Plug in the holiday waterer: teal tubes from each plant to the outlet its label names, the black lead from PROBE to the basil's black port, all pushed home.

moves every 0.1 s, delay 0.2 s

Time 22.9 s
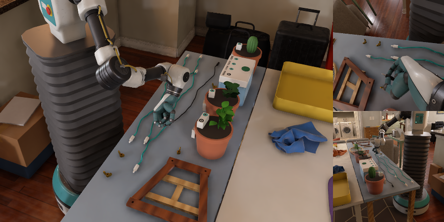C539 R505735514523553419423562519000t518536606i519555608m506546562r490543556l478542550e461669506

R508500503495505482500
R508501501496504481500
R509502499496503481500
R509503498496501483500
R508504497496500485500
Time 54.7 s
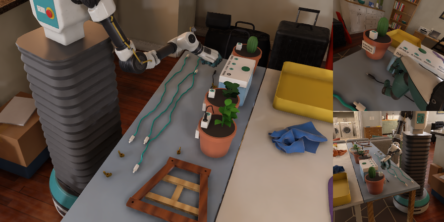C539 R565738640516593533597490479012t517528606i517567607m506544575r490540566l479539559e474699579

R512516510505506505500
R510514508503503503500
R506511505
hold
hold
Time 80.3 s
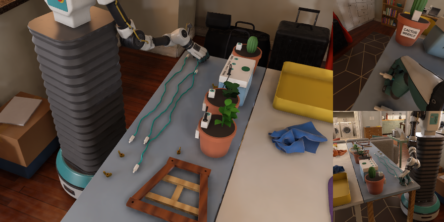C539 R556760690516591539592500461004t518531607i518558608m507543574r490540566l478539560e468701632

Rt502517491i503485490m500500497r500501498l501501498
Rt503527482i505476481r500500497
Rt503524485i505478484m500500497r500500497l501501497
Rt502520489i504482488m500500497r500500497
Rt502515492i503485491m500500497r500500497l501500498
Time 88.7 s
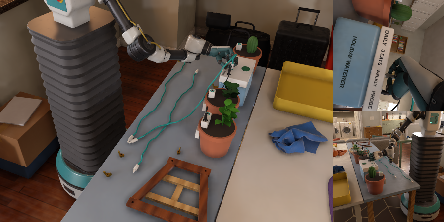C539 R584718601549541423587482546000t512537605i518558607m507545562r490543555l478542551e483685581

R501521496501500497500
R501520496501500498500i507473479
R501519496
R501515496500501501500
hold
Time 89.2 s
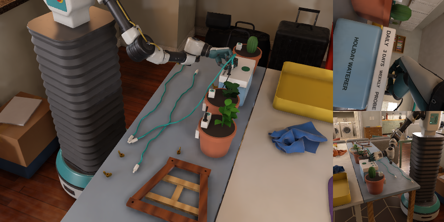C539 R584720601551540424586478546000t511538603i519558607m507545562r490543555l478542551e482686581

hold
R503511498497500507500
R503508499494500512500
R504505500494500511500
R504504500495501508500
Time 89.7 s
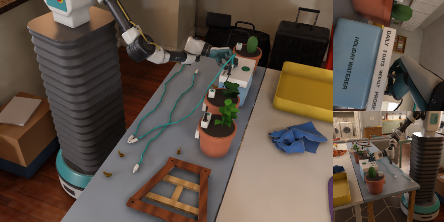C539 R584720601548541423587485546000t512537604i519558607m507545562r490543555l478542551e482685581

R504504500
R503504500499500502500
R503505500
hold
hold
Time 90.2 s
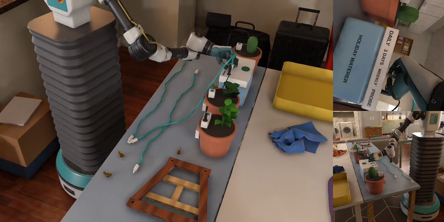C539 R584719601545542421588493547000t514537604i519558607m507545562r490543555l478542551e483685581

R504504500
R504502500
R504501501
R504500501t506525482
hold
hold
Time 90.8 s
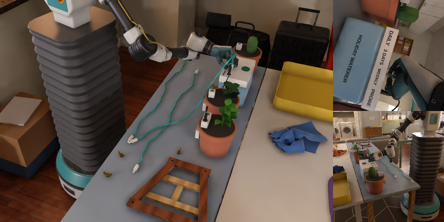C539 R584719601545542421588493546000t514537604i519558607m507545562r490543555l478542551e483684581

Rt503514492i503484492
R504501500t501500500i500499500
R504502500t500498500i500502500
R504503500t500496501i499503499
R504504500t500496499i500503499
R503504501
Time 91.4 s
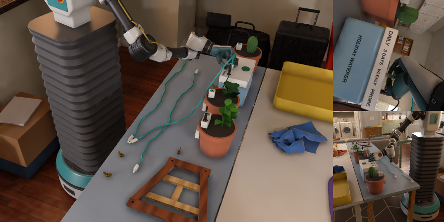C539 R584719601545541421588493547004t514534605i518560608m507545562r490543555l478542551e483684581

R502502503i500502500m500500501r500499501l500500501
R500500506t502499501m500499506r500498504l500498504
R498498510m500500507r501497505l500499503
R496496513t502499502i499501501m499500506r500499506l501499504
R496494514t502499501m499500506
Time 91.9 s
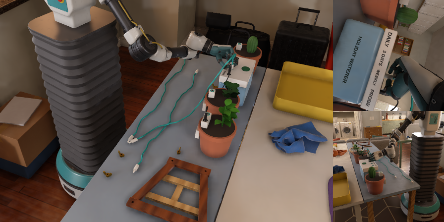C539 R583719603545542421588493546008t515531605i518563607m507544566r490541558l478541553e483685581

R497494513r500500502l501498504
R498495510m500499503r500500502
R499497507m500500502r500500502l501499503
R501499503r500500502l500500502
Rr500500502
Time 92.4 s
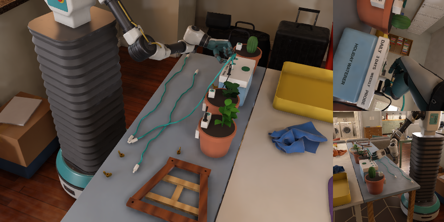C539 R580714609545542421588493546009t517530606i517564608m506543573r490540564l479539558e482686583

hold
hold
R499505504504501501500t500496500i500504499
R495507508509502501500
R491509511514503501500
R489511513517503502500
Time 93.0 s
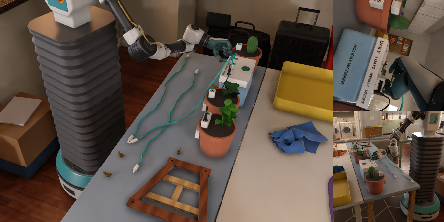C539 R579714610544545422589492545012t517528606i517566608m506544574r490540566l478539560e482686583

R488512514518504502500
R488513514518504502500
R487514514518505502500
R487514514518505502500
R487514513518505502500
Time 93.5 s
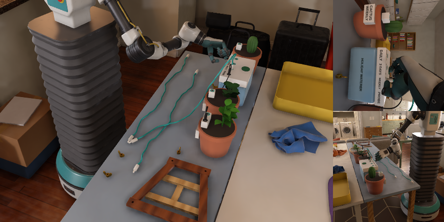C539 R572719616539566435591483537015t517526606i517568607m506544574r490540566l478539560e480687581

R487515512518505502500
R488515511518506502500
R489515511518506502500
R489515511518507501500
R490514511517507501500
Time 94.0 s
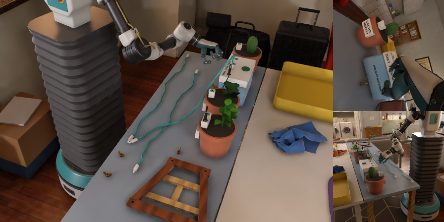C539 R563727624531586459595475519015t517526606i517568607m506544574r490540566l478539560e476687578

R490515510517507501500
R491514509518507502500
R491513509518507502500
R491512509517506502500
R490512510517506503500
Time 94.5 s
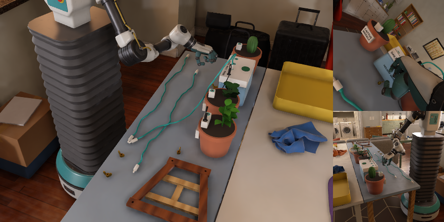C539 R556733630525596485597474499015t517526606i517568607m506544574r490540566l478539560e472688576

R490510510518506504500
R491509510518507504500
R491509510517507504500
R490510511517506505500
R490510510516506505500
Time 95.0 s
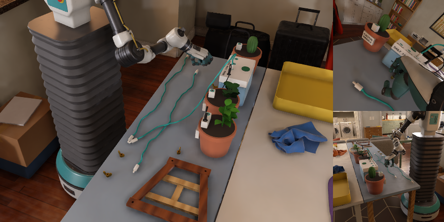C539 R551737635521597511597481482015t517526606i517568607m506544574r490540566l478539560e470687573

R491511508514505505500
R493512507512504505500
R495515506509503504500
R497516504505502502500
R499512503503501501500
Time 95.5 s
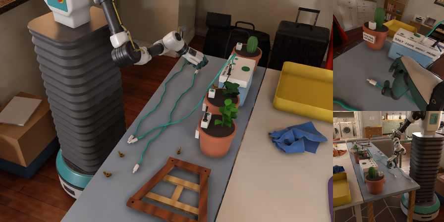C539 R545742641515592537595497468015t517526606i517568607m506544574r490540566l478539560e466688571

hold
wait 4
R501503500
hold
hold
hold
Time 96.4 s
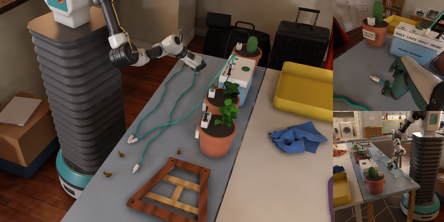C539 R543745642514591540594500467015t517526606i517568607m506544574r490540566l478539560e464689572

R505508508
R508513516500501500500
R511520522500502500500
R511526522499503501500
R507528515
R503526506500500500500
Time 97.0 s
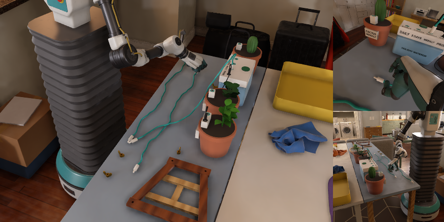C539 R546750648515591540594500465015t517526606i517568607m506544574r490540566l478539560e462697585

R501520500
R502514499
R502510500
R502508501
hold
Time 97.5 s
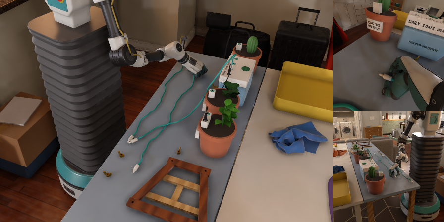C539 R547759651515591539593500464015t517526606i517568607m506544574r490540566l478539560e460699590

hold
hold
Rt500505500i500496500
hold
Ri500496500
Ri501496500
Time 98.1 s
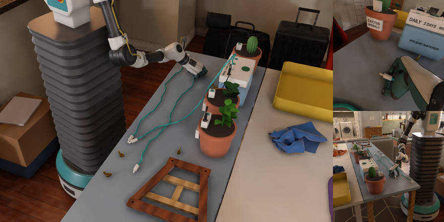C539 R547760651515591540593500464012t518528606i518566607m506544574r490540566l478539560e460700591

Ri501496500
Rt499497500i500496500
Ri500496500
Ri500496501
Rt500498501i500496501
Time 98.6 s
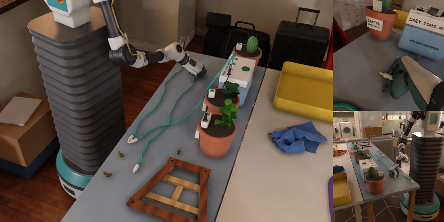C539 R547760651515591539593500464007t518530606i518561607m506544574r490540566l478539560e460700591

Ri500495501
Ri500495500
Ri501495499
Rt500505498i501495497
R501504501t501517493i503486490m500500498r500500498l501501498
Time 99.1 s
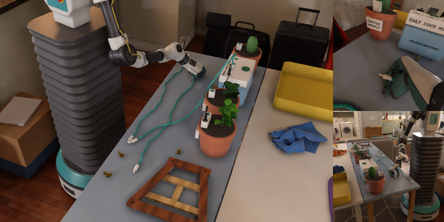C539 R547760651515591539593500464007t517528606i519555608m506544574r490540566l478539560e460699591

Rt503527486i505478482m500500497r500500497
Rt503524487i505478483m500500497l501500497
Rt503523486m500500497r500500497l501500497
Rt503525483i506475479m500500497r500500497
Rt504527480i507473476m500500497r500500497l500500498
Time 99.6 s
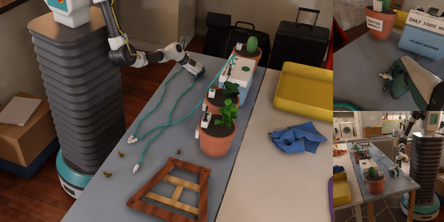C539 R547760651515591539593500464001t518533606i519555608m506544571r490540563l479539557e460700591

Rm500500497r500500497l500500498
Rm500500497l500500498
R502504500t503525481m500500497r500501497l500501498
R503499500
R504492499499500500500m500501497l500501498
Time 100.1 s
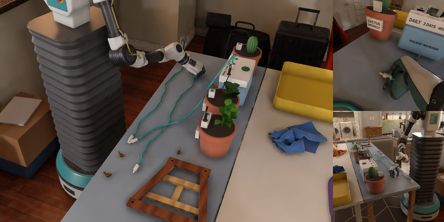C539 R547760651515591539593500464000t519535606i518556609m506544566r490540559l479540553e460700591

R507479498496497498500t502523483i507472476r500501499
R510470496492494497500t501519486i506475480m500501498r500501498l500501498
R512471495489491496500t501515490i505478484m500501497
R512480494486489495500t500511493i504482488r499501498
R512488493484489494500t500509493i504483489m500500499l500501499
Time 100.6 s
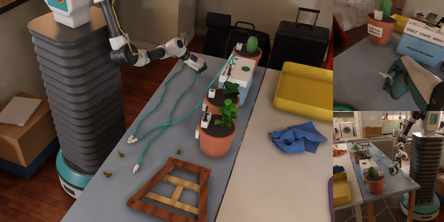C539 R550750649516593533595494470001t519535606i518556609m506545562r490542556l478541551e464696586

R512490493484489494500m500500501r499502500l500501500
R512491493485489495500
R512491493484489495500
R512493492484490495500
R513493492484490495500
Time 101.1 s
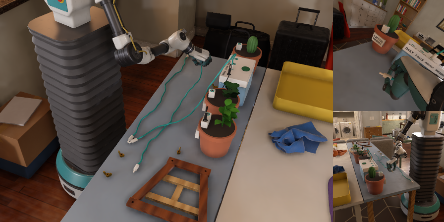C539 R555742644521597511598480493002t519534606i518556609m506546561r489544555l478543550e469694584

R513493492484490495500
R512492493483490495500
R512492493483490495500
R512492494484490495500
R511492494483490496500
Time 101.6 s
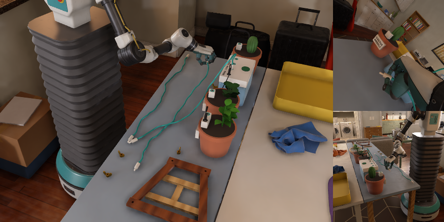C539 R561737638530594486595472517002t519534606i518556609m506546562r489544555l478543550e472692583

R510493494483490496500t499510494m500500501l501499501
R510492494483490496500
R510491493483490496500
R514487489483491496500
R518483484483491495500
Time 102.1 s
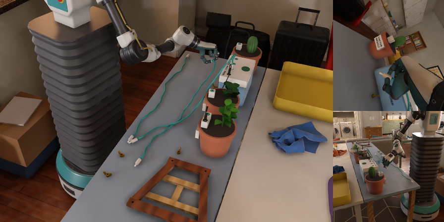C539 R566731634541584466587474542002t519534606i518556609m506546562r489544556l478542551e474690582

R522479481483492495500
R523477481482493494500
R524475483482493494500
R523476485482494494500
R523476487482494494500
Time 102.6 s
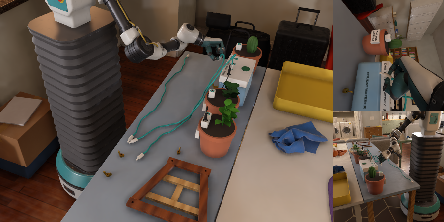C539 R575719624555566449577483561002t519534606i518556609m506546562r489544556l478542551e482681575

R523476488482494494500
R521480490484495495500
R517485492487497496500
R513493495490498497500
R510500498493498498500
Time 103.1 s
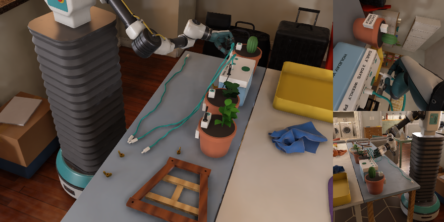C539 R585705617566543439569496572002t519534606i518556609m506546562r489544556l478542551e489672571

R507504500
hold
R504503501t498510494i504483488r500499500
hold
hold
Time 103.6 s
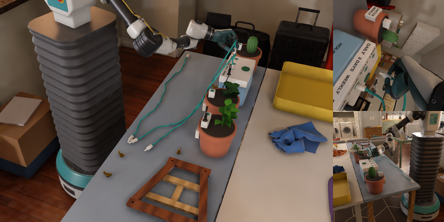C539 R588703616569537437568500574002t519534606i518556609m506546562r489544556l478542551e489672572

hold
R504503501
R504502501
hold
hold
R504503501
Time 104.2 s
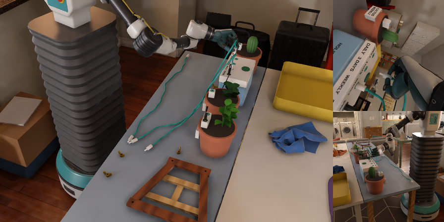C539 R588703616569537437568500574002t518534606i518556609m506546562r490543556l478542551e489672571

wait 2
R505510499500500501500
R507517498501500503500
R507522498501500503500
R506522498501500502500
R505520499
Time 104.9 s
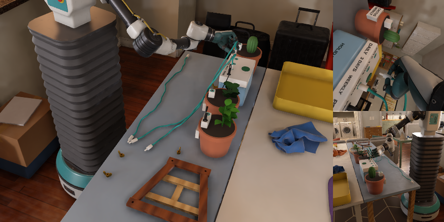C539 R589706615568539438567501574002t518534606i518556609m506546562r490543556l478542551e488674573

R504515500
R503510500
hold
hold
hold
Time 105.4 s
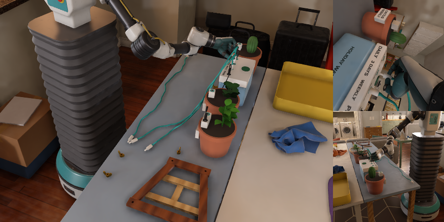C539 R589713614567540438567501574002t518534606i518556609m506546562r490543556l478542551e486678575

hold
R504504501
R504506502
R504507502
R503507501
R503507500
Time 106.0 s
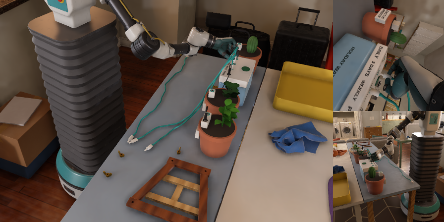C539 R589714614567540438567501574002t518533606i518556609m506546562r490543556l478542551e486679576

R503507500501500499500
R503507500502500498500
R503507499t500511494i504481486
R503507499t501514492i505479484
R503506499500501500500t502517490i506477481
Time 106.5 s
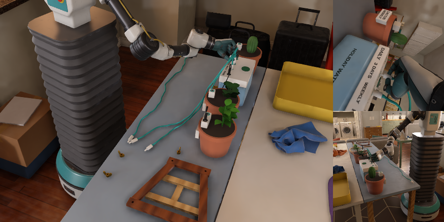C539 R589715615568540439567499574002t517534606i518556609m506546562r490543556l478542551e485680577

Rt502520487i506475478
Rt503523485i507473475
Rt504525483i508472473
R503509498502500498500
R502515497505500495500
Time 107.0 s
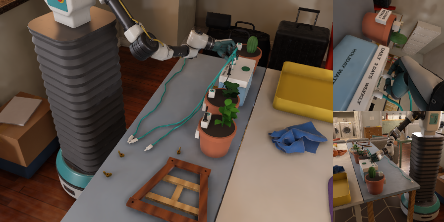C539 R589716615568540439568498574002t516534606i519556609m506546562r490543556l478542551e485680577

R502517497506500495500
hold
hold
hold
R503515497503501498500
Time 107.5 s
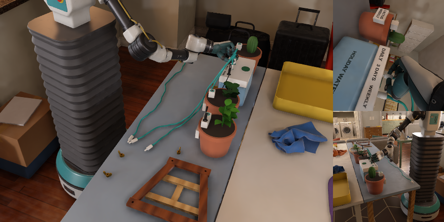C539 R589717614571539442567489574001t514535606i518557608m506546562r490543556l478542551e484681577

R502518497504501497500
R502518497503500498500t508524482i507471477
hold
hold
hold
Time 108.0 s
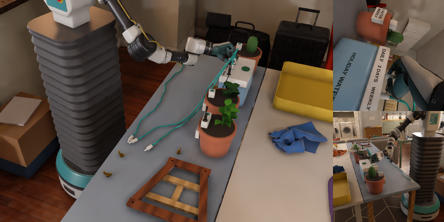C539 R589718614573539443566483573000t511536605i518557608m506546562r490543556l478542551e483682577

R503518496502501499500
R502520496503501498500
hold
R503517497
hold
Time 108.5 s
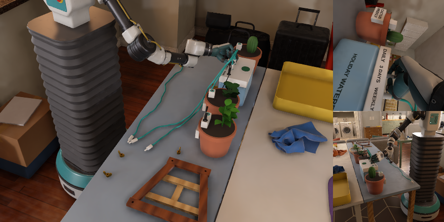C539 R589719614573539444566479572000t511537605i518557608m506546562r490543556l478542551e483682577

hold
R503512498496500505500
R503508499492500508500
R503505499492501508500
R503503500494501506500
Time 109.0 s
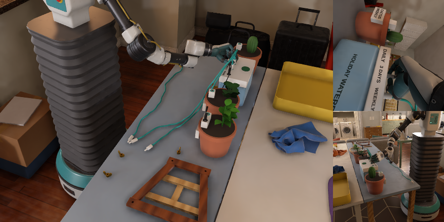C539 R589719614572540443566483573000t512537605i518557608m506546562r490543556l478542551e483682577

hold
R502504500498500501500
hold
hold
R503503500
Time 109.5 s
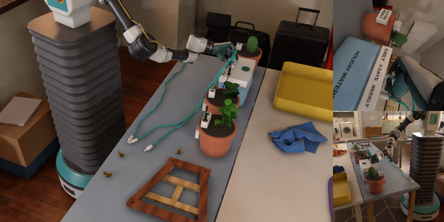C539 R589719614570540441567493574000t514536606i519557608m506546562r490543556l478542551e484681577

R503502500
R503501500
R503500500t505520485i506473480r500501499l500501499
Rt503517488i505476484m500500499
Rt503516488i505477484
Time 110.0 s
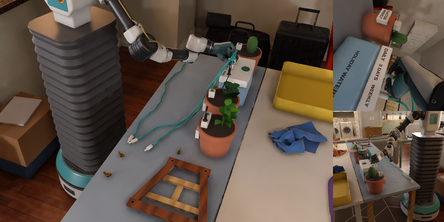C539 R589719614569540440567493574001t515536606i519557608m506546562r490543556l478542551e484681577

Rt504519486i506475481
Rt504522483i506473478
Rt505524481i507471475m500500501l500499501
Rt502514492i503483490
R503502500t500499500i500499500m500500499l500501500
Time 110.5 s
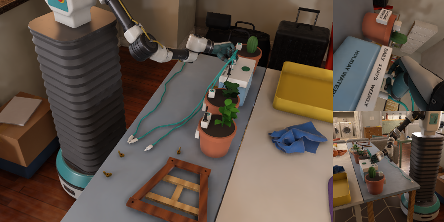C539 R589719614569540440567493574001t515536606i519557609m506546562r490544555l478542550e484681576

R503503500t500498500i500502500m500500499l500501499
Rt500495500i499504499
R504504500t501493501i499507499m500499503r500498502l500500501
R503504501t502495500i499506498m500499506r500499503l501498505
R502503502t501499500i499503499m500500507r500498507l501497506
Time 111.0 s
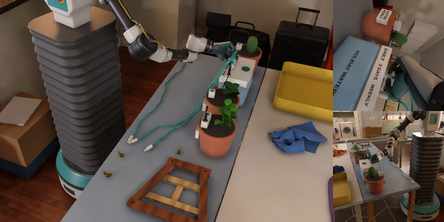C539 R589718614569540440567493574008t515530606i518562609m506545562r490543555l477543550e484681577

R500502504t501502500m500500506r500499504l501497506
R497500506i500499500m500500506r500498506l500500503
R494497509m500499505r500499505l501500502
R492495510i500499500m500500502r500499503l501500502
R492494510m500500502r500500502
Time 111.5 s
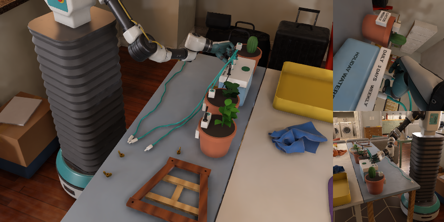C539 R586717616569540440567493574009t517530607i518565608m506544572r490540564l478540557e483682576

R494494509m500500501
R496496507l500499501
R499498504
hold
R503502501
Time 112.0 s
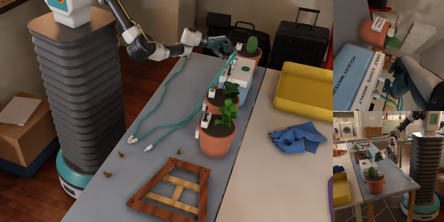C539 R582714620569540440567493574009t517530607i518564608m506544574r490540566l478539559e482681575

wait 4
R504503501
hold
R503503501
hold
hold
